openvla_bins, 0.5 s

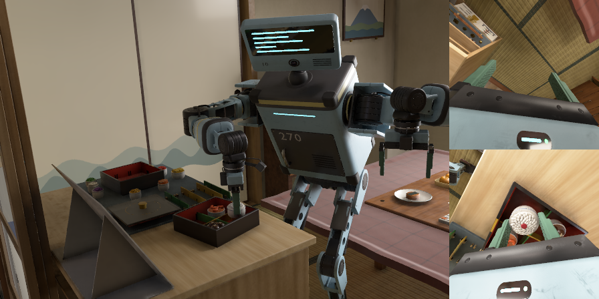R 37 180 1408, 6 96 27, 3 27 -96, 57. L 513 65 1269, 6 96 26, 92 4 -38, 110. Base. Camera 613, -6 -96 -26

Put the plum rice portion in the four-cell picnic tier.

130 151 134 128 128 128 120 128 128 128 128 128 128 255 128 128 128
